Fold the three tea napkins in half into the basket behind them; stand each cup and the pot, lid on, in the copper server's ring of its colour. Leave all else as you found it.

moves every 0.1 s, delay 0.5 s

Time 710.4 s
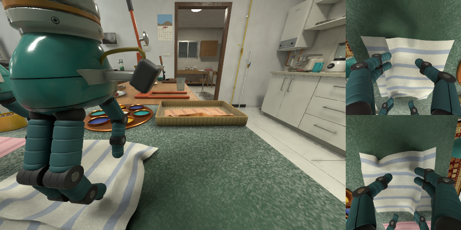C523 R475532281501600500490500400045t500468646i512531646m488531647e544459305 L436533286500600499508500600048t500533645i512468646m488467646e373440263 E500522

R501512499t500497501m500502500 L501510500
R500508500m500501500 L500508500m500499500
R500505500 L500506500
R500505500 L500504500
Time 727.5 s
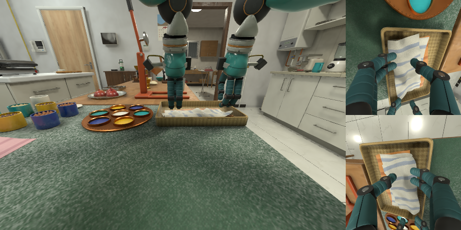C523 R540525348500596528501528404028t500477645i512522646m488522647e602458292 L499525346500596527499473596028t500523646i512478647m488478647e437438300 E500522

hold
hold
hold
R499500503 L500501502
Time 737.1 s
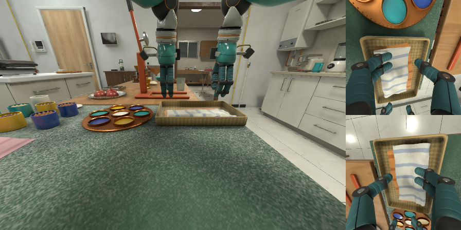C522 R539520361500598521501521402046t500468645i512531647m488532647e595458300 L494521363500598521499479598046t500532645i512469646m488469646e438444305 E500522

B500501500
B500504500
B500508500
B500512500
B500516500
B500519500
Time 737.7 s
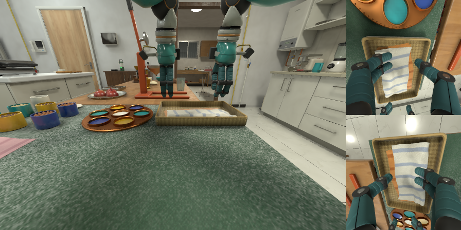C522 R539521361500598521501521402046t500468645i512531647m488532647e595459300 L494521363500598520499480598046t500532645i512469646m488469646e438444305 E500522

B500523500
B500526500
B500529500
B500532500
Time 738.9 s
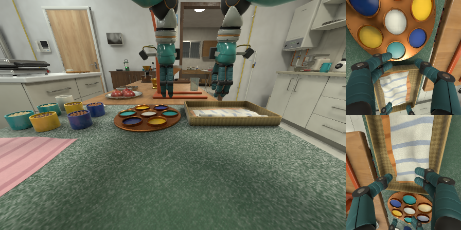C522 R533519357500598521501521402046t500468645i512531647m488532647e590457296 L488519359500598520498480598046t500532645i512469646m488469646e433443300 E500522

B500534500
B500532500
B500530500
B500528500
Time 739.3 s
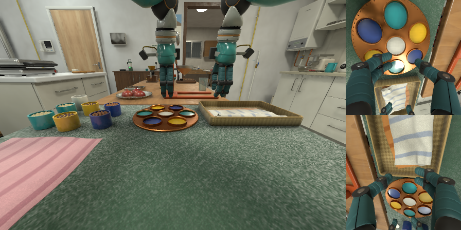C523 R534520357500598521501521402046t500468645i512531647m488532647e591458296 L489520359500598520499480598046t500532645i512469646m488469646e433444301 E500522

B500525500
B500522500
B500518500
B500514500
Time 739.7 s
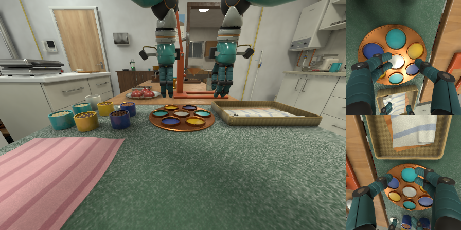C522 R538515357500598521500521402046t500468645i512531647m488532647e594453296 L493515359501598520499480598046t500532645i512469646m488469646e437438302 E500522

B500510500
B500506500
hold
R501500500
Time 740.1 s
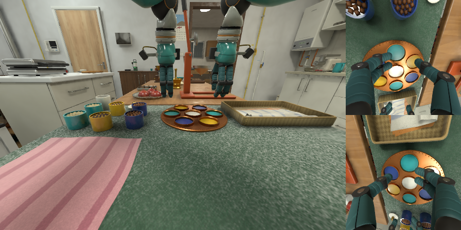C522 R538517356500598521501521402046t500468645i512531647m488532647e595455295 L493517358501598520499480598046t500532645i512469646m488469646e437441301 E500522

hold
hold
hold
R498500498t500498500i500501500m500501500 L498500498t500501500i500499500m500499500
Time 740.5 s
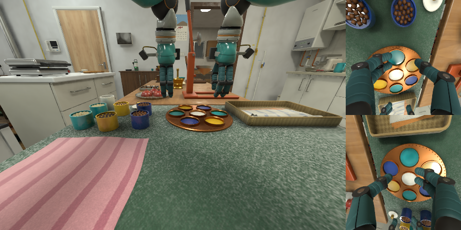C522 R541517360500598521501521402046t500468645i512531647m488532647e598455299 L496517362500598520498480598046t500532645i512469646m488469646e441440304 E500522

R496500495 L496500495
R492500491499500500500 L492500491499500500500
R487500488 L489500487498500500500
R482500483498500500500 L484500482497500500500
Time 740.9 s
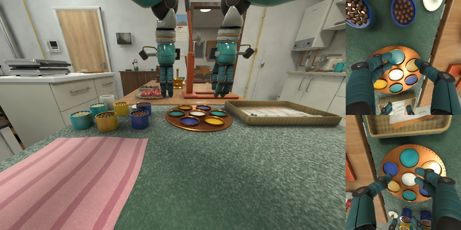C522 R541517360500598521501521402046t500468645i512531647m488532647e598455299 L496517362500598520498480598046t500532645i512469646m488469646e441440304 E500522

R478501478497500500500 L481500477497500500500
R474501473497500500500 L477500472497500500500
R470502470497500500500 L473501468496500500500
R467503468497500500500 L470502466496500500500
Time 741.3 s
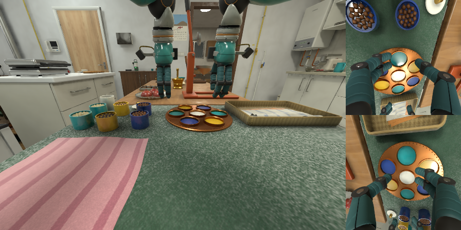C522 R538517356500598520501520402048t500467645i512532647m488532647e597454300 L493517358500598519499481598048t500533645i512468646m488468646e436439303 E500522

R465503466497500500500e482498507 L468503465496500501500
R465503465497500500500e480497507 L468503464496500501500
R466504465496500500500e476501508 L469502464496500500500
R465505465496500500500e474503508 L469503465496500500500
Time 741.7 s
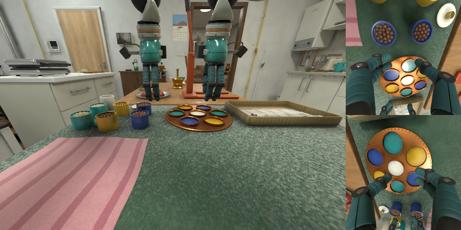C522 R527517344500599516501516401048t500466645i512532647m488532647e593454301 L483517346500599515499485599048t500533645i512468646m488468646e424435299 E500522

R465505465497500501500e473503507 L468504465496500500500
R465506466497500501500e471503506 L468505465496500500500
R466508466497500500500 L469507466
R466510466496500500500 L469510466497500501500
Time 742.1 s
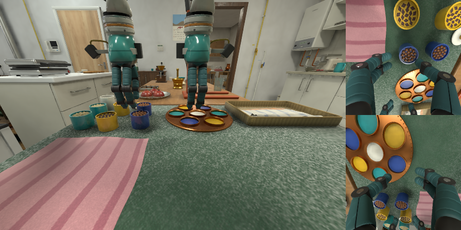C522 R512519329501599512501512401048t500466645i512532647m488532647e584454305 L470518330500599510499490599048t500533645i512468646m488468646e409432291 E500522

R466511466 L468512466497500501500
R467512468497500501500 L470513468497500500500e473507473
R469512470497500500500 L472514470497500500500e475507473
R473512473498500500500 L476513474e480507476
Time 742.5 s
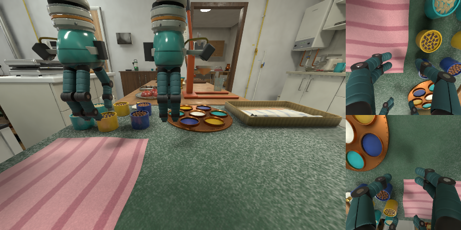C522 R497522313501600507501507400048t500466645i512532647m488532647e571456307 L456520314500600506499494600048t500533645i512468646m488468646e394432281 E500522

R477510477498500501500 L479512478499500500500
R482508482 L484509483499500500500
R486507487499500500500 L487507487
R491505491 L491505491499500500500
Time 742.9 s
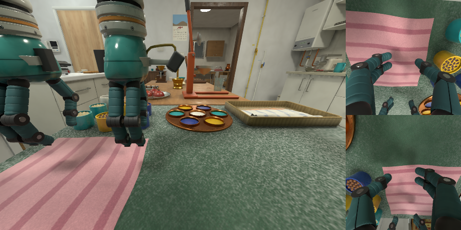C522 R483527299501600502501502400048t500466645i512532647m488532647e556460308 L443526300500600502499498600048t500533645i512468646m488468646e382435269 E500522

R495503494 L495504495
L498502498
hold
R500500500
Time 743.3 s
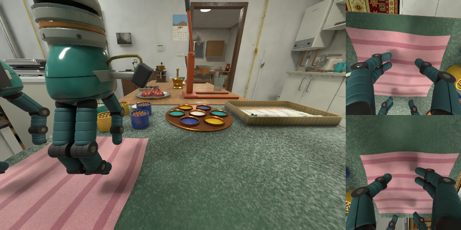C522 R475530290500600501501501400048t500466645i512532647m488532647e547463307 L435530292500600501499499600048t500533645i512468646m488468646e376438260 E500522

hold
R500501500m500499500
R501504500t500505499i500496499m500496499 L500504500t500495500i500503500m500504500
R501508500t500502500i500498500m500498500 L500508500t500498500i500501500m500502500
R501510500t500506499i500495499m500495499e501503500 L500509500t500494499i500505499m500505499
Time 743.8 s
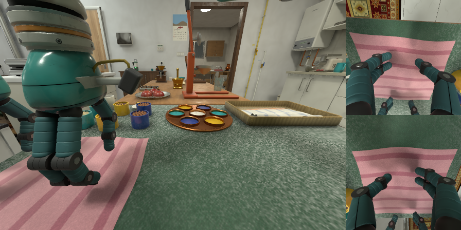C522 R473531289500600500501500400048t500466645i512532647m488532647e545464307 L433531290500600500499500600048t500533645i512468646m488468646e375439259 E500522

R501510500t500499500i500501500m500501500e501503500 L500509500t500501500i500500501m500499500
R501510500i500501500m500501500e501504500 L501510500m500499500
R501510499 L501510500i500498501
R501507500 L500507500
R500505500 L499505500
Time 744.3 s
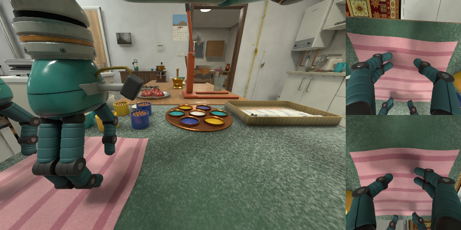C522 R474534289500600500501500400042t500470645i512530646m488530646e545465307 L433534290500600500499500600043t500530645i512470646m488470646e375440260 E500522

R500504500 L500504500
R500504500 L500503500
R500503500 L500503500
hold
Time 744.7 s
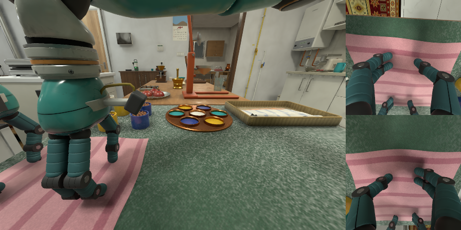C522 R474538288500600500501500400044t500469645i512530646m488530646e545467306 L434538290500600500499500600044t500531645i512469647m488470646e376441263 E500522

Ri500501501m500501501
R500502501500500500500
Lm500499501
Rt500503501i500497501m500497501 Lt500496500i500504500m500503500
R500503500t500511500i500489500m500489500 Lt500489500i500511500m500511500
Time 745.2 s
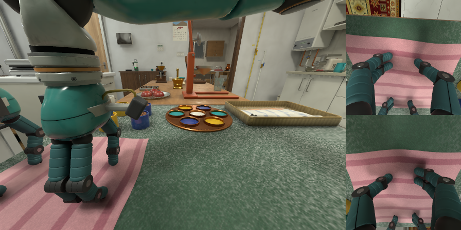C522 R474539288500600500501500400044t500468645i512530646m488530646e545468307 L434539290500600500499500600044t500531645i512470646m488470646e376441263 E500522

Rt500511500i500488500m500488500 Lt500488500i500511500m500512500
Rt500511500i500488500m500488500 Lt500489500i500508500m500512500
Rt500507498i500492498m500492498 Lt500494498m500506498
Rt500502500i500499499m500499499 Lt500482492i500516495m500518494
Rt500508497i500491497m500493497 L500503504501500500500t500472484i500525490m500529489
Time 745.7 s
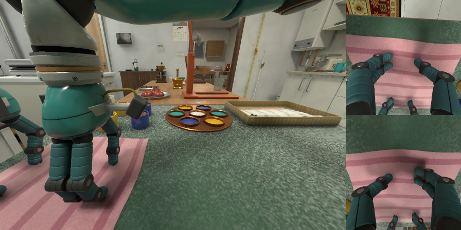C522 R474539288500600499501499400042t500470645i512529647m488529647e545468307 L434539290500600500499500600042t500530645i512471646m488471646e376441263 E500522

Rt500518492i500480494m500485495 Lt500473485i500527489m500525490
Rt500500501i500498500m500500501 Lt500484492i500517493m500516494
Rt500508497i500493498m500493498 Lt500507506i500497503m500496504
Rt500515493i500489496m500487495 Lt500499502i500503501m500503501
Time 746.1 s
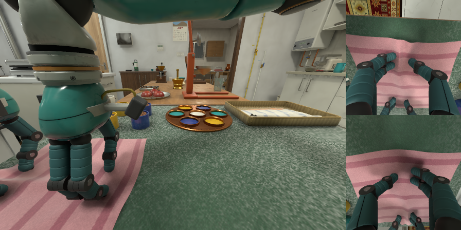C522 R474539288500600499501499400021t500482645i512523647m488519646e545468307 L434539290500600499499501600023t500517644i512477646m488477646e376441264 E500522

Rt500516492i500489496m500488495 Lt500498500i500505499m500504499
Rt500506498i500495499m500494499 Lt500499500i500504499m500503499
Rt500483508i500508505m500510505 Lt500501501i500501500m500501500
Rt500483507 Lt500503503i500500501m500499501
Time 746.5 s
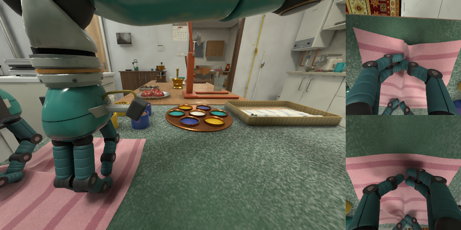C522 R474540289500600500501500400004t500491642i512514644m488511644e545468306 L434540290500600500499500600000t500502638i512491642m488492642e377441264 E500522

Rm500510503 Lt500504503i500499501m500498501
Rt500491502i500506502m500508502 Lt500504502i500498501
R500500500t500493502i500506502m500508502 L500500500t500503501m500498501
Ri500507502m500507502 Lt500502501
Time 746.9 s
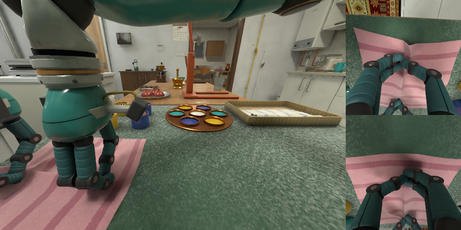C522 R474540288500600500501500400000t500499639i512508642m488506643e545468306 L434539290500600500499500600000t500504641i512491644m488492644e376441264 E500522

Rt500496502m500506502 Li500498501
Rt500497501i500505501
hold
Rt500497500i500504501m500505501
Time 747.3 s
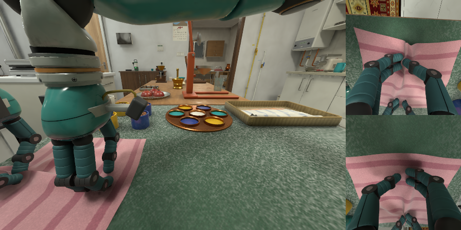C522 R474539289500600500501500400010t500485644i512513646m488513646e545468307 L434539290500600500499500600000t500507643i512491644m488491645e376441264 E500522

R500499500t500488500i500513501m500514501 L500499500t500502501i500498501m500498501
R500496500t500478499i500523500m500524500 L500496501t500507501i500494501m500495501
R499495500t500485499m500522499 L500495502t500511501i500491501m500492501
R498496501t500494500i500507499m500507499 L500497503t500510501i500492501m500492501
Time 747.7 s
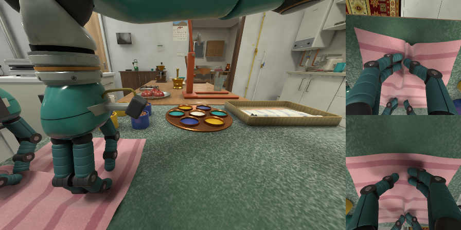C522 R474539289500600500501500400018t500482646i512517647m488517647e545468306 L434539290500600500499500600001t500509644i512490645m488490645e376441263 E500522

R498498501t500501500i500498499m500498499 L500500504
R498499501t500502500m500494500 L500501504t500504500
R497499501i500497500 L500500503t500503500
Rt500501500 L500500503i500499500
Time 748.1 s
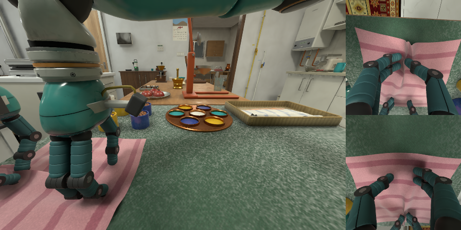C522 R474538289500600500501500400054t500464645i512535647m488536647e545467306 L434538291500600500499500600011t500514645i512486646m488486646e376441263 E500522

R498500500 L500500503
R499500500 Lt500499500
Lt500499500
hold
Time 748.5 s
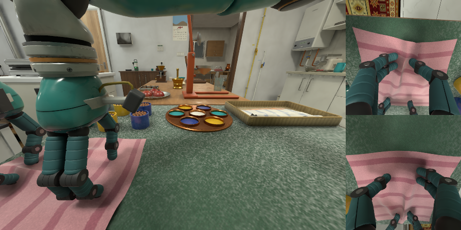C522 R473537289500600500501500400051t500465645i512534646m488534647e544467306 L434538292500600500499500600023t500521645i512481647m488481647e377441263 E500522

hold
hold
Rt500496500i500504500m500504500 L500500501t500504500i500496500m500495500
R501499500t500492500i500508500m500508500 L500499501501500500500t500513500i500487500m500487500
R501498500 L500498502502500500500t500520500i500479500m500479500
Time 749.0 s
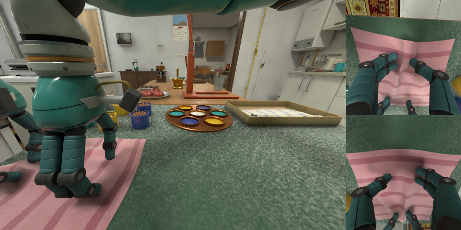C522 R472537289500600500501500400050t500466645i512533647m488533647e544467306 L434538293500600500499500600023t500521645i512480647m488480647e377441264 E500522

R501498500 L500497503502500500500t500517500i500483500m500483500
R501498500 L500497504502500500500t500511500
R501498500 L500498503503500500500t500504500
R501498500 L500499503503500500500
R500498500 L500499502502500500500
R500498500 L500499502503500500500
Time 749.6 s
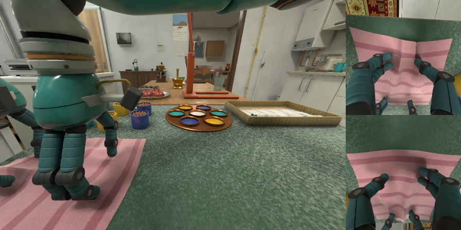C522 R473536289500600500501500400064t500459645i512540647m488540647e544466306 L434537294500600502499498600058t500538645i512463647m488463647e377440263 E500522

L500500502503500500500
R501499500 L500500502503500500500
L500500502503500500500
hold
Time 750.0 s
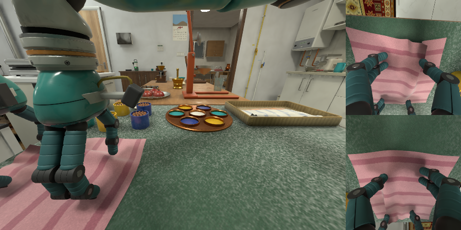C522 R473535289500600500501500400065t500458645i512541647m488541647e545466306 L434536295500600506499494600065t500542645i512460647m488459647e376440262 E500522

L500501501501500500500
L500503501
L500505500
L500505500
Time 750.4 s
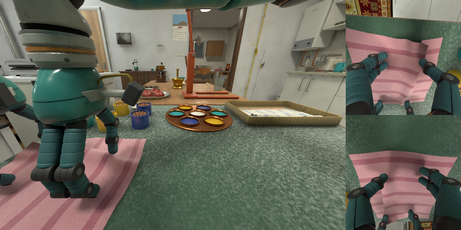C522 R473535289500600500501500400065t500458645i512541647m488541647e545465307 L434536296500599511499489599065t500542645i512460647m488459647e376441262 E500522

L500504499
L500503498
L500503497
L500502494
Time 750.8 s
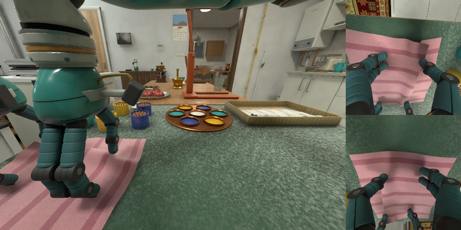C522 R473535289500600500501500400065t500458645i512541647m488541647e545465307 L434537297500599512499488599065t500542645i512460647m488459647e376441262 E500522

L500502491i500497500
L500502490m500496500
L501502490i500495501e500497499
L504503490500500499500i500494501m500494500e508485506
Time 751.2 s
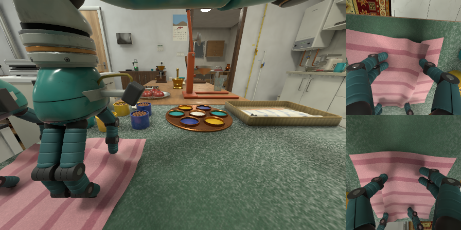C522 R473535289500600500501500400065t500458645i512541647m488541647e545466307 L434538296500599512499488599064t500542645i512461646m488461646e376442262 E500522

L502502490499500499500i500493501m500493501e517470510
L498501492i500491501m500492501e516471507
R500500500 Li500489501e508485503
Lm500493500
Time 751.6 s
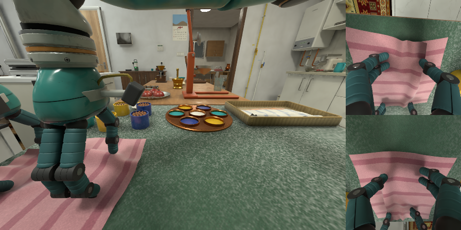C522 R473535289500600500501500400065t500458645i512541647m488541647e545466306 L434538293500599512499488599062t500542645i512463646m488463646e375441261 E500522

L498502498i500492501m500495500
hold
Li500492501
Lm500497500
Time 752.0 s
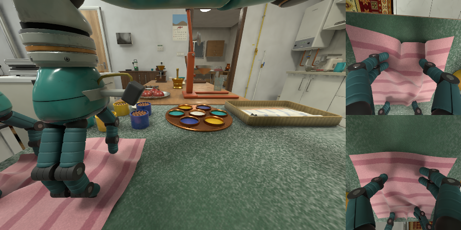C522 R473535289500600500501500400065t500458645i512541647m488541647e545465306 L434538291501599511500489599065t500542645i512460646m488459647e381431264 E500522

Lm500498500
Lt500497500i500497500m500500501
L499500499t500495500i500504500m500510500
L499498501499500501500t500495500i500505500m500511500e497502498
L499497504498500501500t500495500m500505500e498503499
L500496504497500500500t500495500i500505500m500504500e499501499
L500496505497500500500m500503500
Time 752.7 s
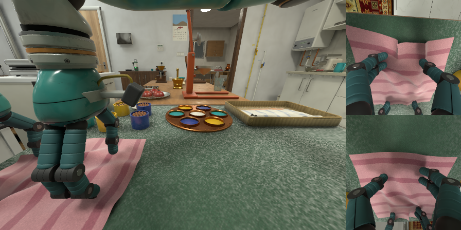C522 R473535289500600500501500400065t500458645i512541647m488541647e545466306 L434538291501599511499489599066t500541645i512460647m488457647e381431264 E500522

L499497505496500500500t500483496i500513497m500515497e501501502
L499499505495500500500t500497499i500503499m500503499e500503503
L499500503495500500500t500503500i500499500m500498500e501503504
L500502502497500500500t500508502e501504504
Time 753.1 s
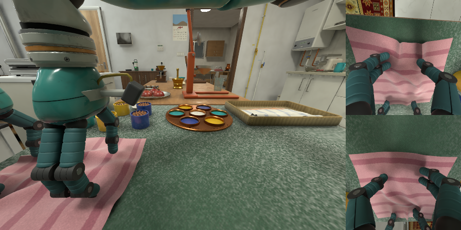C522 R473535289500600500501500400065t500458645i512541647m488541647e545465307 L434536291500600508499492600053t500535645i512465647m488465647e380432264 E500522

L500504502498500500500e500505504
L500505501e499506503
L500504500e499505501
L500504500e499505501
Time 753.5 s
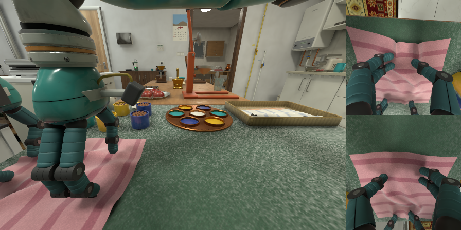C522 R473535289500600500501500400065t500458645i512541647m488541647e545465306 L434536293500600501499499600040t500529644i512471646m488472646e381432265 E500522

L500503500e499506501
L500503500e499506501
L500504500e497506500
L500503500
